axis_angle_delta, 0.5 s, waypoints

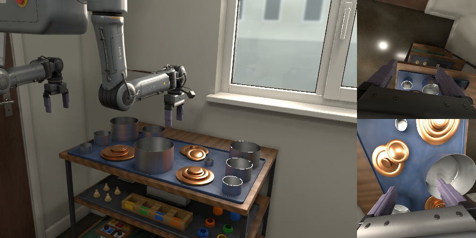R 436 -265 188, 0 0 -100, -100 0 0, 94. L 299 311 189, 0 0 -100, 100 0 0, 94. Base. Camera -660 -843 576, 85 43 -29, 46 -89 3

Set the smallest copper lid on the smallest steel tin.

right position: 0.1 -0.1 0.1
left position: 0.1 -0.1 0.0
base: 11.4 -2.5 0.3
